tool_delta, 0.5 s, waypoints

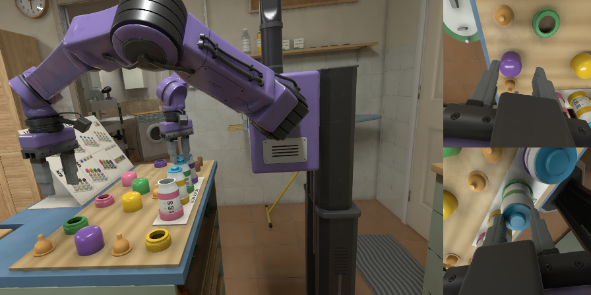R -154 213 797, 0 100 0, 80 0 59, 36. L -380 183 538, 0 100 0, 32 0 95, 50. Base. Camera 344, -2 23 97, 100 8 0

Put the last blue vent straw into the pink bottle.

R507503484500500500500 L500500500 B500500500
